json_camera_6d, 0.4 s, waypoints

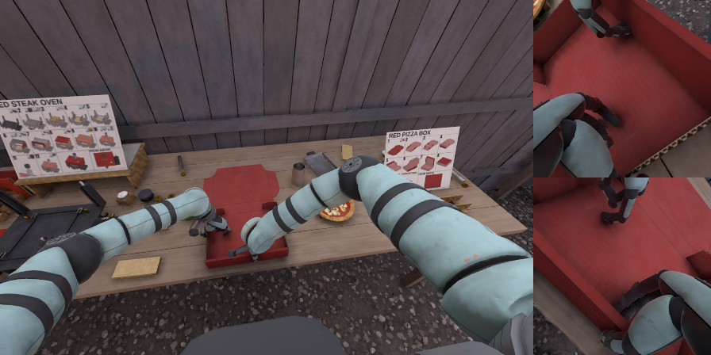R -40 269 681, 5 90 44, -15 -42 89, 22, tips 13 26 104, 18 59 105, 4 61 104. L -192 216 737, -37 73 57, -88 -8 -47, 40, tips 12 -3 98, 13 -76 98, 5 -37 63. Base. Head -8 44. Camera 696, 0 -71 -71
{"right": {"position": [-0.040, 0.269, 0.681], "rotation": [-0.988, 0.107, -0.115, -0.150, -0.424, 0.893], "gripper": 0.022, "thumb": [0.013, 0.026, 0.104], "index": [0.018, 0.059, 0.105], "middle": [0.004, 0.061, 0.104]}, "left": {"position": [-0.192, 0.216, 0.737], "rotation": [0.300, 0.677, -0.672, -0.880, -0.075, -0.468], "gripper": 0.040, "thumb": [0.012, -0.003, 0.098], "index": [0.013, -0.076, 0.098], "middle": [0.005, -0.037, 0.063]}, "base": [0.000, 0.000, 0.000], "head": [-0.138, 0.769]}

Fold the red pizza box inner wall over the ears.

{"right": {"position": [-0.040, 0.274, 0.684], "rotation": [-0.988, 0.109, -0.113, -0.150, -0.440, 0.885], "gripper": 0.005, "thumb": [0.016, 0.051, 0.093], "index": [0.017, 0.044, 0.101], "middle": [0.003, 0.056, 0.103]}, "left": {"position": [-0.195, 0.224, 0.740], "rotation": [0.296, 0.678, -0.673, -0.874, -0.093, -0.478], "gripper": 0.045, "thumb": [0.013, -0.002, 0.097], "index": [0.014, -0.085, 0.099], "middle": [0.005, -0.037, 0.063]}, "base": [0.000, 0.000, 0.000], "head": [-0.138, 0.769]}
